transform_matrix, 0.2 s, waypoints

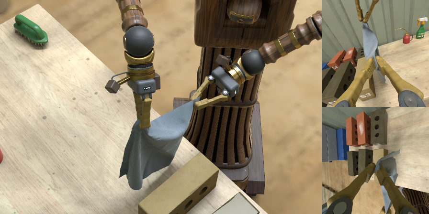R 675 -302 366, 55 7 -83, -75 -40 -53, 2. L 539 -165 273, 62 -77 -17, -78 -63 0, 2. Camera 1375 -229 1422, -58 -2 -82, -5 100 1
right matrix: 0.369 -0.750 0.549 0.675 -0.916 -0.395 0.075 -0.302 0.161 -0.530 -0.833 0.366; gripper: 0.002
left matrix: 0.108 -0.780 0.617 0.539 -0.136 -0.626 -0.768 -0.165 0.985 -0.001 -0.174 0.273; gripper: 0.002

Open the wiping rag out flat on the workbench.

right matrix: 0.455 -0.665 0.592 0.692 -0.830 -0.558 0.010 -0.303 0.324 -0.496 -0.806 0.344; gripper: 0.000
left matrix: 0.196 -0.774 0.602 0.547 -0.242 -0.634 -0.735 -0.156 0.950 -0.002 -0.311 0.286; gripper: 0.000
